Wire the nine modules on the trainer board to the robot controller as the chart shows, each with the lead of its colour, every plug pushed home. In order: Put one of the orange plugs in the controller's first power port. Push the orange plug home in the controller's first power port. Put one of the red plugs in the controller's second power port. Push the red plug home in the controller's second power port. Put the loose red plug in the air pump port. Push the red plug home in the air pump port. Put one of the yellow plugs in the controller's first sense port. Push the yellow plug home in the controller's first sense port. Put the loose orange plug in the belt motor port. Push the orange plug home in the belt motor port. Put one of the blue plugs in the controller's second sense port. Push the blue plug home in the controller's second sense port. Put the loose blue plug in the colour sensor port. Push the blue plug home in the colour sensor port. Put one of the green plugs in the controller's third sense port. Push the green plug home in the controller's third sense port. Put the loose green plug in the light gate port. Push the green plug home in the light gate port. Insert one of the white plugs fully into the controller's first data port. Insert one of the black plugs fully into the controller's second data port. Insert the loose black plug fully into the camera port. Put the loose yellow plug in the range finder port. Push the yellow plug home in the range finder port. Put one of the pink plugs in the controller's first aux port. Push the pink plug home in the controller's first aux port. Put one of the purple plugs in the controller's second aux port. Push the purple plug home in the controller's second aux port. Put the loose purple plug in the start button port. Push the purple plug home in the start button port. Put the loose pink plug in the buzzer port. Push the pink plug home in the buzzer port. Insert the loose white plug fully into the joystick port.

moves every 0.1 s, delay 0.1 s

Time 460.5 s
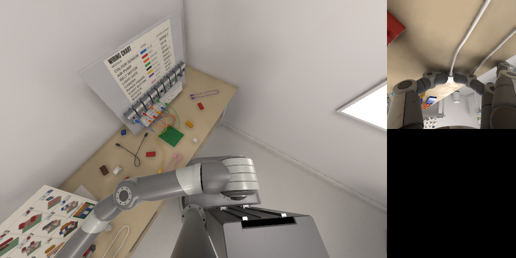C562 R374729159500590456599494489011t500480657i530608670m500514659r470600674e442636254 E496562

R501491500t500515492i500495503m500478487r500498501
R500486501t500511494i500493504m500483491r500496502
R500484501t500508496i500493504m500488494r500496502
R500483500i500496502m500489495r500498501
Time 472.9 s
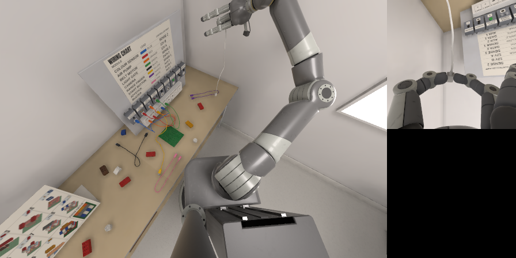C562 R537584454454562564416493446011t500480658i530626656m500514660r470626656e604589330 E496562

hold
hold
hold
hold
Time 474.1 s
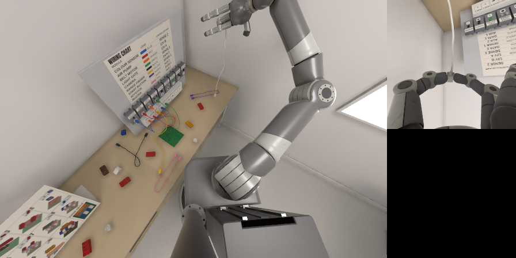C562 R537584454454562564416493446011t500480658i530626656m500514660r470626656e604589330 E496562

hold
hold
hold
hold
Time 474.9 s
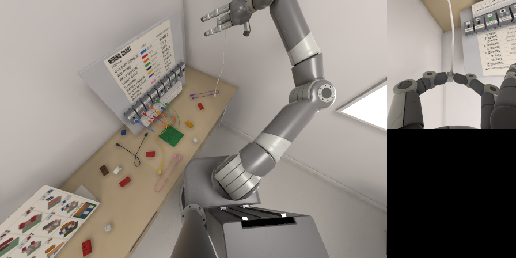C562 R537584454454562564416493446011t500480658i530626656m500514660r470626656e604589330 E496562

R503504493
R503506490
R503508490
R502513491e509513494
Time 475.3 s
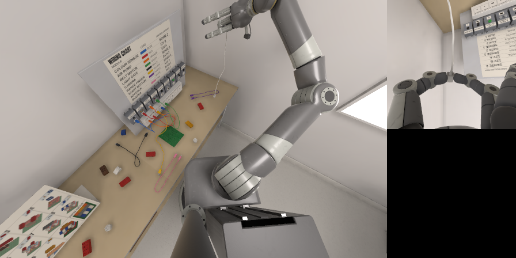C562 R538587450454562564416493446011t500480658i530626656m500514660r470626656e607590328 E496562

R501519492
R496531491
R490542488
R483553482499499500500e514532490
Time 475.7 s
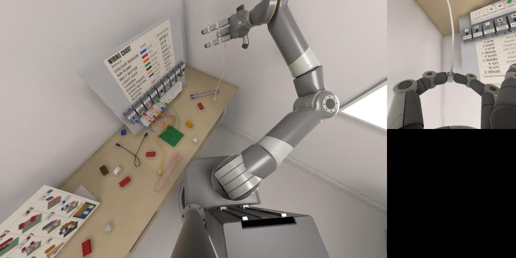C562 R538597446454562564416494446011t500480658i530626656m500514660r470626656e611596325 E496562

R477560477498498499500e512534491
R470562473497495498500e509530492
R465563470496493497500e504526497
R463563470494491496500e499522503
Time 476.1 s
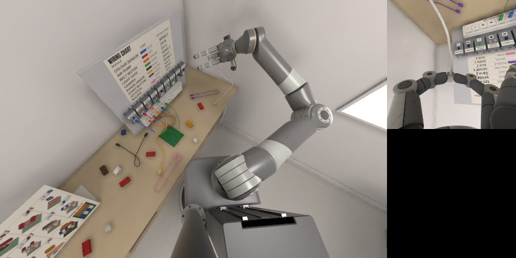C562 R526624436452565560419494442011t500480658i530626656m500514660r470626656e616610321 E496562

R462562473492489495500e495516509
R460563477492488494500
R458562481492488493500e483513522
R457562485492488493500e478512527
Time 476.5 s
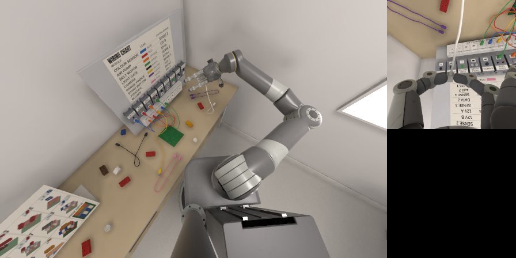C562 R509652424450574545429494430011t500480658i530626656m500514660r470626656e614617324 E496562

R456563489493488493500e472512531
R455562494494488492500e466512534
R453561497494488492500e459513536
R452562500494489492500e453515536
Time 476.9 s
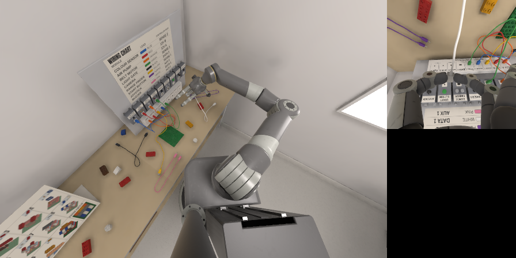C562 R489680420452583527442493419011t500480658i530626656m500514660r470626655e602624337 E496562

R453559503495489493500e450514533
R457550506496491494500e451515527
R461541509498494495500e452516522
R466531511499497497500
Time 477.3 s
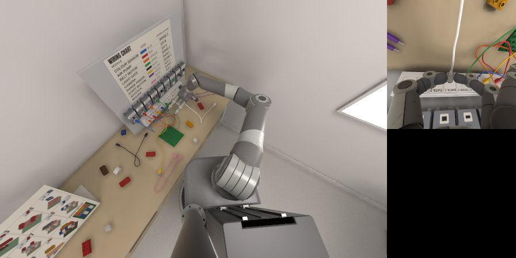C562 R470705421458590514454492411011t500480658i530626656m500514660r470626656e580630352 E496562

R471522512500499499500
R480515511
R487511509
R493506506
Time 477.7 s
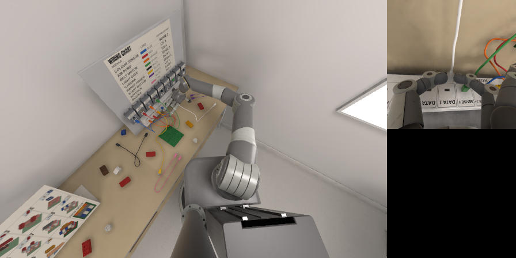C562 R458715425459591512456492410011t500480658i530626656m500514660r470626656e564635357 E496562

R496502503
R498500502
hold
R500500500
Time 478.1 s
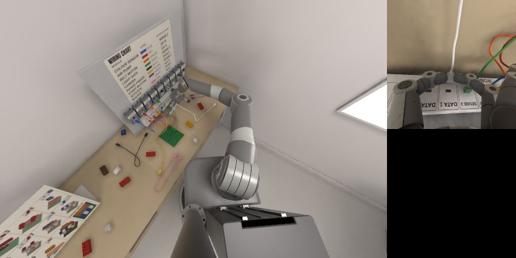C562 R456716427459590512456492410011t500480658i530626656m500514660r470626656e561636358 E496562

hold
hold
hold
hold
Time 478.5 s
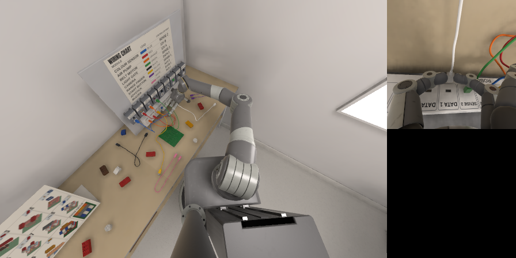C562 R456716427459590512456492410011t500480658i530626656m500514660r470626656e561636358 E496562

hold
hold
R497494502503500498500
R494489503505500497500e496492503
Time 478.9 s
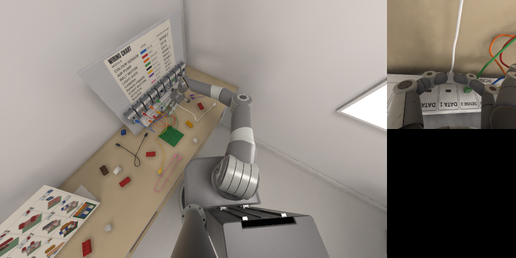C562 R456716427459590513456493410011t500480658i530626656m500514660r470626656e561636358 E496562

R492490503504501498500
R493494504
R496497504
R498499503
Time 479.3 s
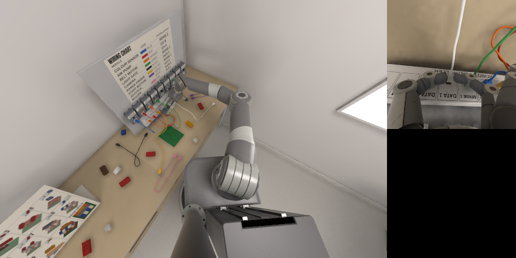C562 R453712428461591517455498410011t500480658i530626656m500514660r470626656e559633359 E496562

hold
R499500500
hold
hold
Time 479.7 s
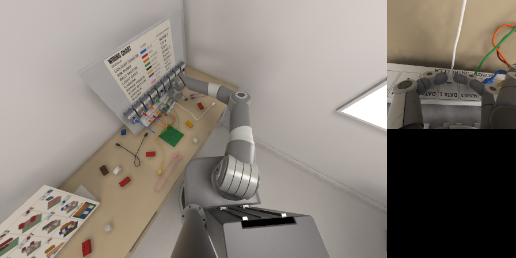C562 R453712429461591517455498410011t500480658i530626656m500514660r470626656e558633359 E496562

hold
hold
hold
R499500501
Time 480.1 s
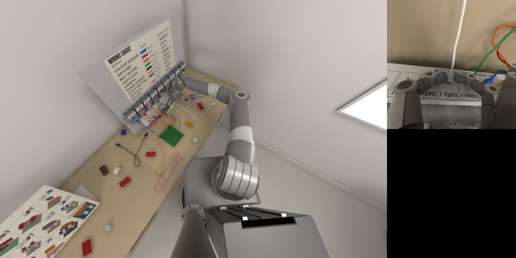C562 R453712429461591517455498410011t500480658i530626656m500514660r470626656e558633359 E496562

hold
R498500501
R498500502
R498500501
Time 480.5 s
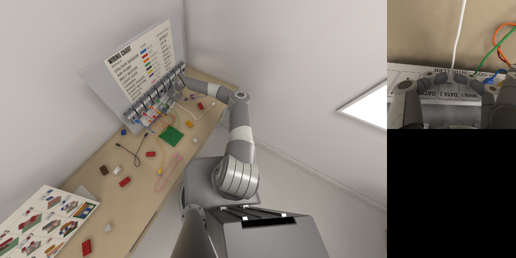C562 R452712429461591517455498410011t500480658i530626656m500514660r470626655e558633360 E496562

R498500500500500500500
R498500501
hold
R497501502502500499500
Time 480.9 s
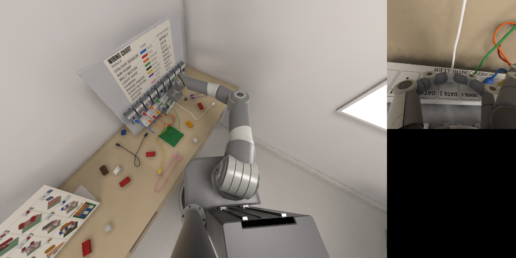C562 R452712429461591517456498410011t500480658i530626656m500514660r470626656e557633360 E496562

R496501502503500498500
R496501502503500498500
R496501502501500499500
R496502502497500502500
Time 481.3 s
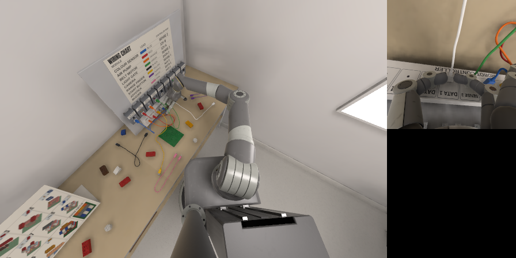C562 R451712430463591520456501410011t500480657i530626656m500514659r470626656e556632360 E496562

R495502502494500504500
R495502502497500502500
R494502502502500499500
hold
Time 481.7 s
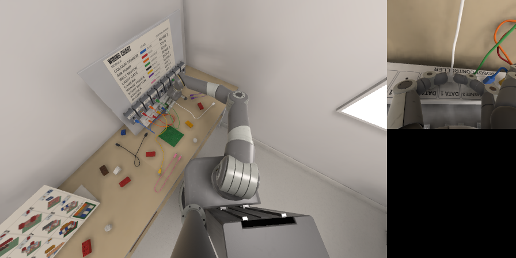C562 R451712430460591515456496410011t500480657i530626656m500514659r470626656e555633360 E496562

R494502501
hold
hold
R495502501502500498500
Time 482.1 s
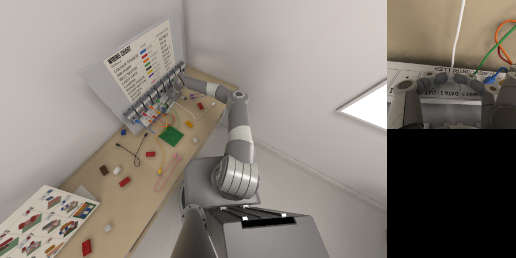C562 R451712430461591516456497410011t500480657i530626656m500514659r470626656e555633360 E496562

R496501501503500497500
R495502501503500498500
hold
R494502502498501502500e495508500
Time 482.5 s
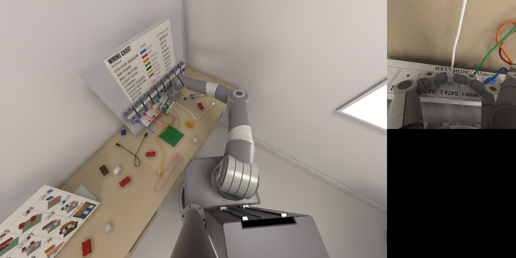C562 R451712430463591519456501410011t500480657i530626656m500514659r470626656e555631361 E496562

R494502502494501504500
R494503501497500502500
R494503500502500499500
hold
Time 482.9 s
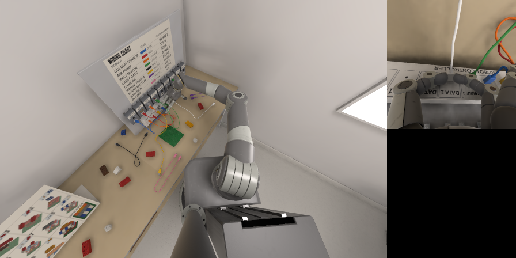C562 R450712431460590516456496410010t500480657i530626656m500513659r470626656e555634360 E496562

R496503499501500499500
hold
hold
hold
R500499497
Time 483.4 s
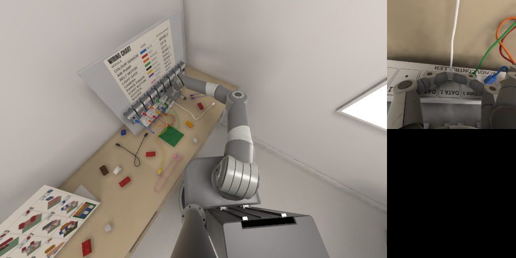C562 R450712431461591517456497410010t500480657i530626656m500513659r470626656e554633360 E496562

R505495495
R513488491500500499500
R520481490499501499500
R525482497499504499500e521489496
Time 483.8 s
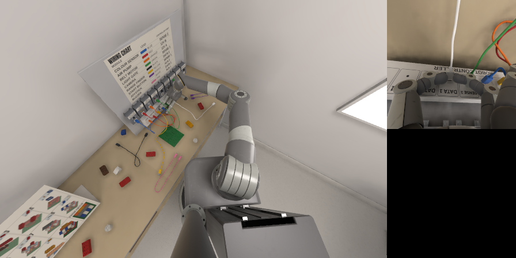C562 R453709428462591517456498410010t500480658i530626656m500513660r470626656e559631360 E496562

R525490505498505499500e516494496
R522505512497506500500e508503497
R517521517498507502500e501515498
R511535515499506503500e499526496
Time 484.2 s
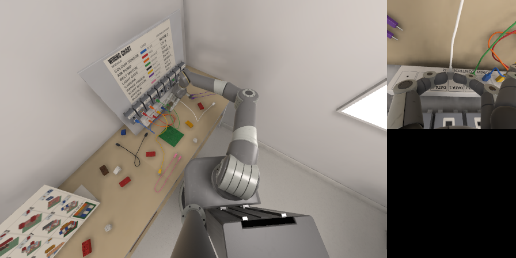C562 R463705430464591517449496414009t500480658i530626656m500513660r470626655e565629358 E496562

R507540511501504503500e499530494
R503537505502502502500
R501530502501501501500
R500522500
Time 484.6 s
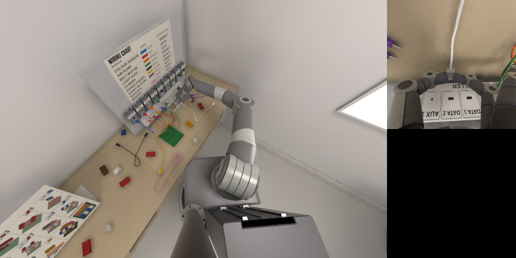C562 R467722435461590519444494417009t500480658i530626656m500513660r470626655e565640356 E496562

R500516499
R500511500
R500507500
R500506500
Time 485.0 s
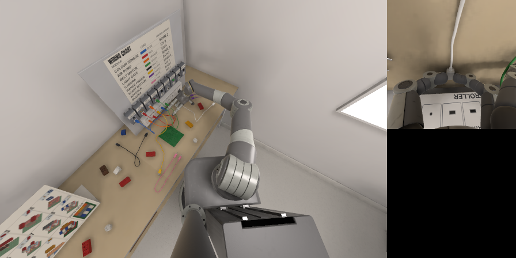C562 R467728436460590519444492418010t500480658i530626656m500513660r470629652e563643356 E496562

hold
hold
hold
Rt500494501i500499500m500511500r500494506
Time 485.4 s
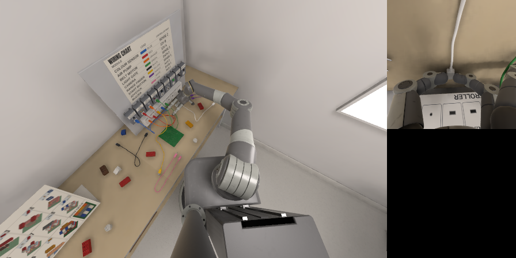C562 R467728436459589519444492418010t500481657i530626656m500513660r470630652e563644356 E496562

Rt500491501m500514500r500493507
Rt500490501i500501499m500515500r500492508
R500504500t500496500i500503497m500505500r500490509
Ri500503497m500499500r500490510
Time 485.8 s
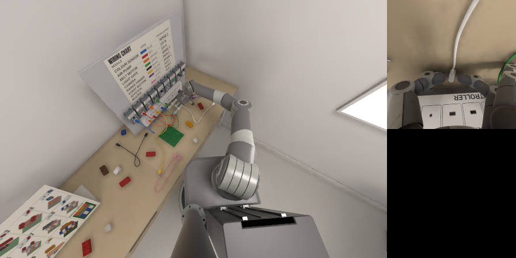C562 R467728436459589518444491418028t500474658i530621660m500525660r470630652e563644356 E496562

Rt500501500i500504496r500489510
R501501500
R502496499r500489510
R503488499e506493500
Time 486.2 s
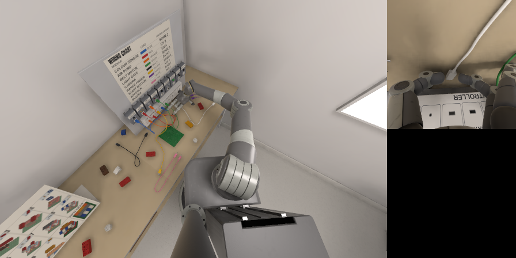C562 R467728435459589518444491417028t500473658i530621660m500524660r470627655e564644356 E496562

R505478498r500491508
R507466497
R508456497501499499500r500496503e514476501
R508453496500496500500r500503498
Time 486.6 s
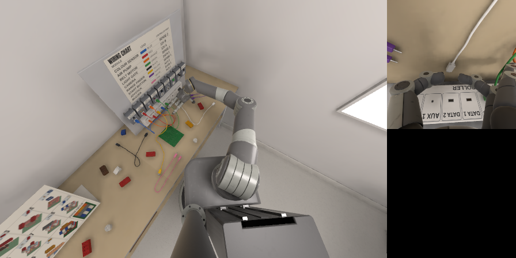C562 R469718434460590520444493417028t500473658i530621660m500524660r470618663e568638355 E496562

R508455497499493500500r500508493
R507466499499491500500r500510491
R503484500500489500500
R500504502500490500500e494505502
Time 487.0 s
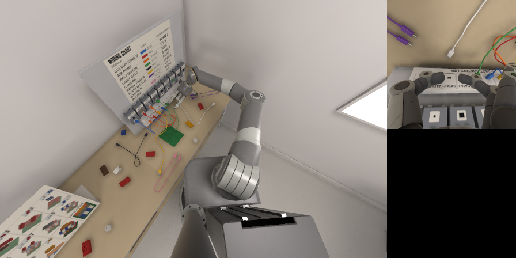C562 R472700433459590516452494413028t500473658i530621660m500524660r470620661e573627356 E496562

R497520503499493500500e490513502
R496524503500495500500e490513502
R496518503e492512501
R497510501500500500500e495506501
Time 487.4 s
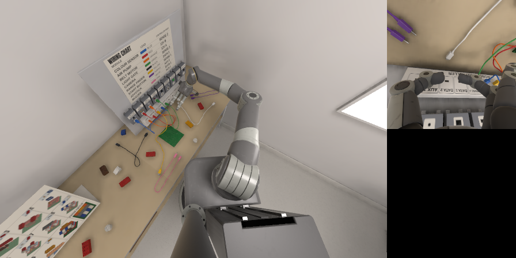C562 R471706434457590511463493407028t500473658i530621660m500524660r470621660e570631356 E496562

R499504500e499501500
Re500501500
hold
hold
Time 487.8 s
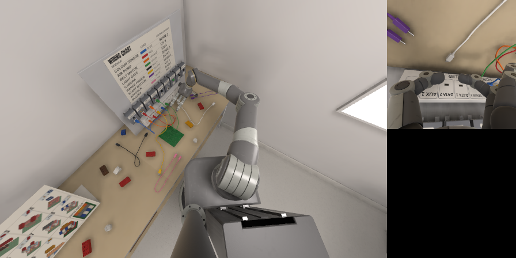C562 R470709434457590511463493407028t500473658i530621660m500524660r470621660e568633356 E496562

hold
hold
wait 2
R500504500500501500500
R499510499500502500500
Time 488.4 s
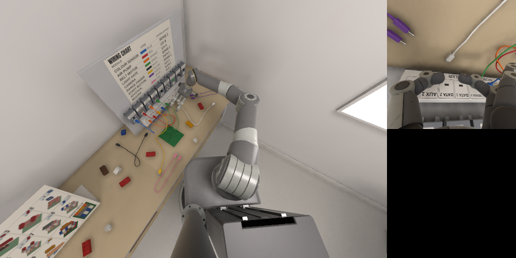C562 R470709434457590511463493407028t500473658i530621660m500524660r470621660e568633356 E496562

R497518498500504500500
R496525498500506500500
R496529499500507500500e496518497
R495530499501507500500e495520497
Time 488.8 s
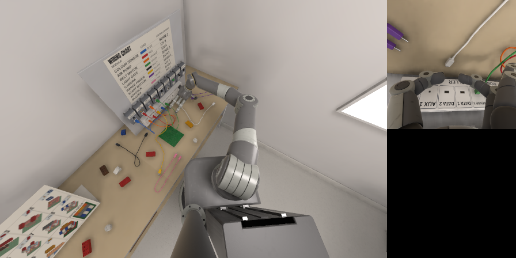C562 R469716433458590513457493410028t500473658i530621660m500524660r470621660e568636356 E496562

R494526499501506500500
R494520500500504500500
R496513502r500506495
R497509502r500506494
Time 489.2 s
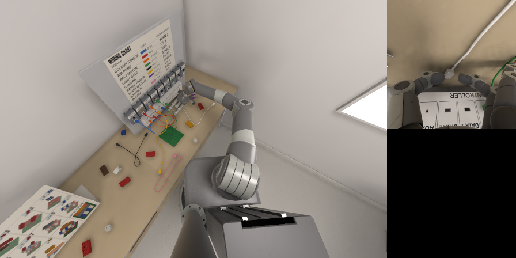C562 R467727434459590517450493414028t500473658i530621660m500524660r470622660e565643355 E496562

R498505501i500505495r500503496
R498504500i500505495r500500499
Rr500499501
hold
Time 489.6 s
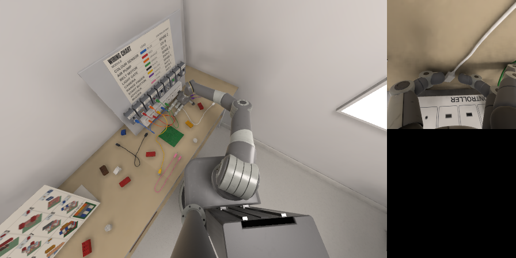C562 R466729434459590516450492414027t500474658i530624658m500524660r470626655e563644356 E496562

Ri500504496r500499502
Rr500497503
Rt500504501i500501499m500496501
Ri500499500
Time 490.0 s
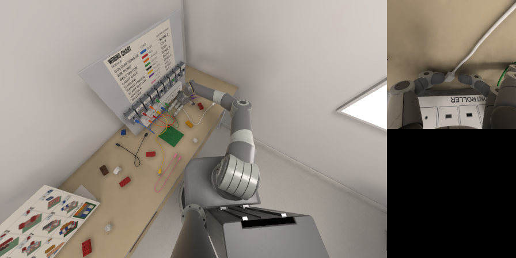C562 R466729434459590516450492414027t500474657i530626656m500524660r470627654e563644356 E496562

R499502500t500504500i500499501m500495500
Rt500503500m500494499
Rt500503500
Rt500503500m500495500
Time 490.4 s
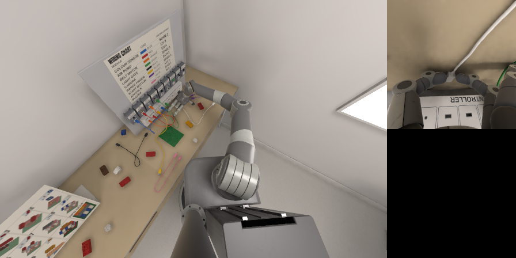C562 R466729434459590516450492414018t500478658i530625657m500519660r470626656e563644356 E496562

Rt500501499m500496498
R499502500t500508496i500496503m500485492r500495505
Rt500515492i500492507m500476485r500493506
Rt500517491i500489509m500475484r500493506
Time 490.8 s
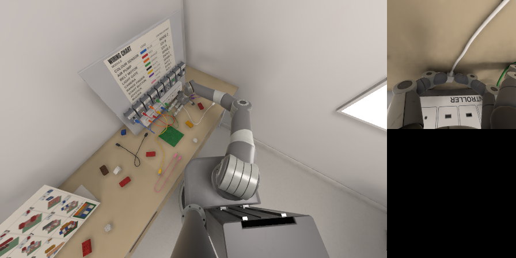C562 R466729434459590516450492414012t500479657i530625657m500515659r470626656e563644356 E496562

Rt500517490i500488509m500475484r500493506
Rt500517490i500488509r500492506
Rt500518490i500489508m500474484r500492506
Ri500490507r500492506
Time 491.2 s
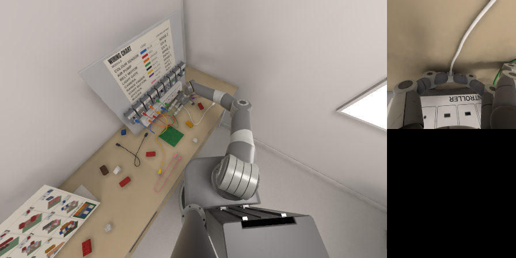C562 R466729434458590514450490414010t500480658i530618662m500513659r470619662e563644356 E496562

Rt500518489r500492505
Rt500518489m500473483r500492505
Ri500492506r500492505
R503503502t500519489m500473482r500492505
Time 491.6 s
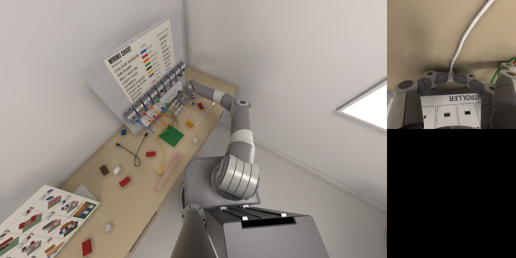C562 R466728433458589514450489414010t500481658i530616665m500513660r470611667e563644356 E496562

R505500500
R509496498m500472482r500492505
R513492496t500519488r500492505e517497495
R516487493r500492505e521494494
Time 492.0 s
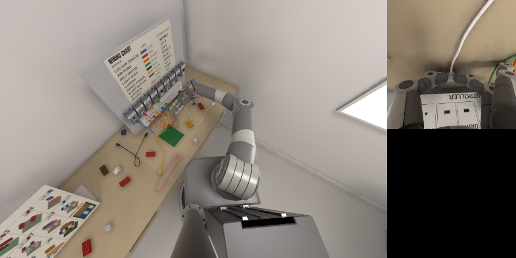C562 R468726432458590515449491414009t500481659i530610669m500514660r470606671e566643355 E496562

R516484491m500472481r500492504
R515483491
R512485492t500518489i500501499m500474483
R507491495t500515491m500478487r500495502
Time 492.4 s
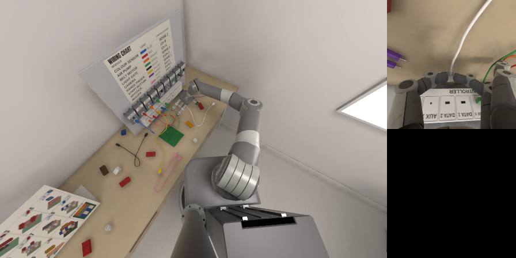C562 R475720428459590517449493414009t500481659i530606672m500514660r470597675e575639353 E496562

Rt500512493i500501499m500482490
Rt500510494m500485492
Ri500505497r500499500
Rt500510495r500501500
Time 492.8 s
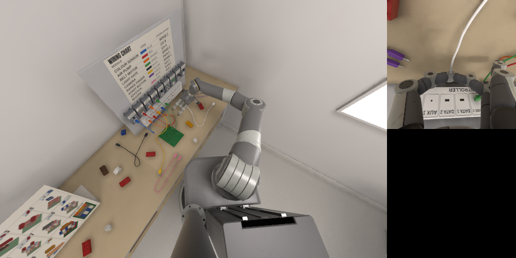C562 R476718428459590517449493414009t500481659i530602674m500514661r470593677e577637352 E496562

Ri500506496r500509496
Ri500506496r500516491
Ri500506496r500516491
Rr500516490
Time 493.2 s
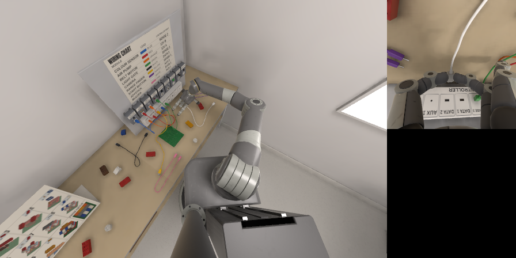C562 R476718428459590517449493414009t500481659i530608671m500514661r470604671e577637352 E496562

Ri500506496r500515489
Ri500506495r500513489
Ri500506495r500510492
Ri500506495r500505496
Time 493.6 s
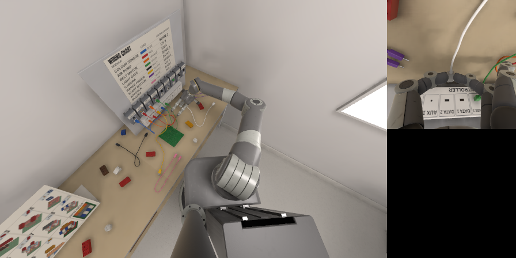C562 R476718428459590517449493414009t500481659i530613667m500514661r470622659e577637352 E496562

hold
hold
R504497497
R508493495
R512486492e515496493
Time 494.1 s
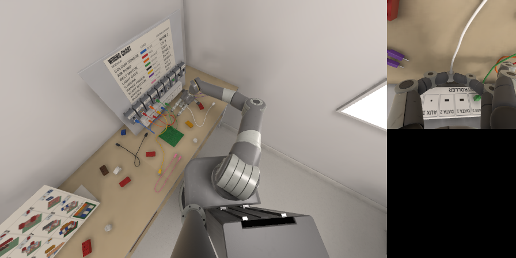C562 R477718427459590517449493414009t500481659i530614666m500514661r470625656e578637351 E496562

R514482491
R507482495500499500500
R496486501
R482498509500498500500
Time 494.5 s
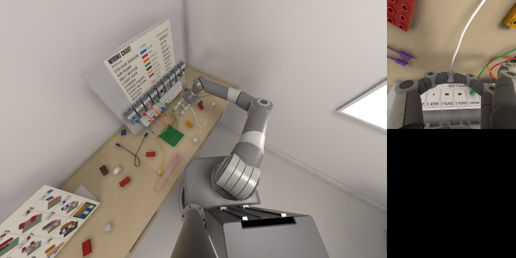C562 R481711424459590517450494414009t500481659i530614666m500514661r470625656e584634349 E496562

R474511514500498500500
R476524513e471515511
R482531510500499500500e475522506
R490530505
